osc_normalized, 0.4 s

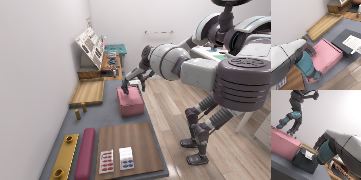R 609 -80 917, 73 14 -67, 65 12 75, 24, tips 22 35 153, 30 79 154, 6 81 155. L 665 124 925, -13 2 -99, -99 3 13, 83, tips 22 -7 153, 30 -112 155, 6 -109 154. Base. Camera 696 833 1375, -4 -84 -54, -100 4 0

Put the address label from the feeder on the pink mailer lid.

[-0.003, 0.002, -0.004, 0.008, 0.013, 0.000, 0.56, -0.006, -0.042, 0.011, 0.000, 0.038, 0.011, 0.000, 0.011, 0.006, 0.063, 0.220, 0.081, 0.129, 0.175, -0.365, -0.36, 0.000, 0.000, 0.000, 0.000, 0.008, 0.000, 0.000, 0.000, 0.000, 0.000, 0.000, 0.000]
